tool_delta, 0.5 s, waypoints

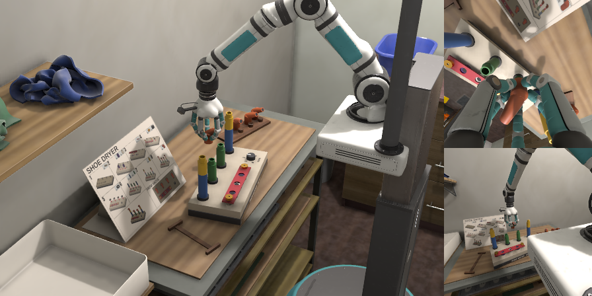R -49 1157 1941, 0 100 0, 50 0 86, 27, tips 0 -18 147, 22 -6 147, 14 19 147, -14 19 146, -19 -5 147. Base. Camera 1370, 0 53 85, 100 0 0

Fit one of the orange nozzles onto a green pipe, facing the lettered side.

R449440505501499509485t500509496i486505493m489486491r508491494l516506491 B500500500
